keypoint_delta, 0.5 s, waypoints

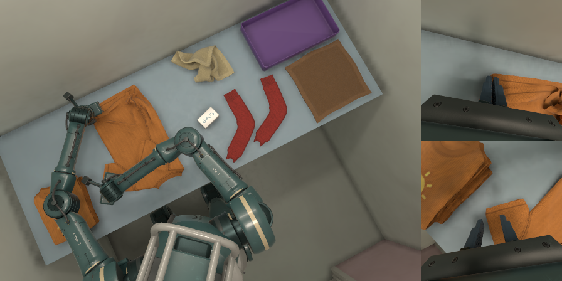R -395 1210 -20, -38 93 4, 14 1 99, 36. L -481 1236 289, -17 93 32, 89 1 45, 4. Base. Camera 2061, 0 99 13, 100 0 0

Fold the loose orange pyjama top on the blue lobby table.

R499506503498499499498499499 L500500500504500502496500498 B500500500
